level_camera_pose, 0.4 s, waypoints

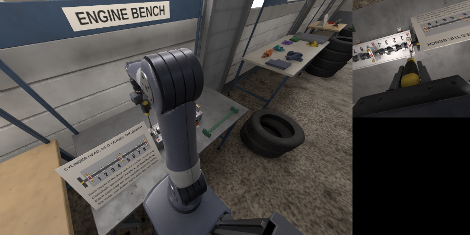R -166 452 472, 0 100 -1, -74 0 -67, 33. Base. Head -40 48. Camera 778, 0 74 67, 100 0 0
R459613368500600499426500433033 B500500500 E500500

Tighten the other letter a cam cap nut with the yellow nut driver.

R459613368500600499428500430045 E501500
